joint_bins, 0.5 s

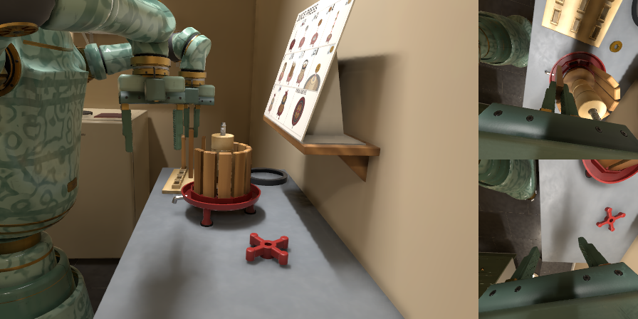R joints 124 53 -99 131 -117 116 -70, 394 -227 230, 4 -12 -99, 95 30 0, 76. L joints 117 17 -96 102 136 -103 28, 452 25 210, -1 1 -100, 100 3 -1, 11. Torso joints 244. Base. Camera 485 -851 362, 10 96 -24, 99 -10 4

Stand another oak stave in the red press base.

128 128 128 128 128 128 128 176 122 113 127 111 123 130 125 0 128 128 128 128
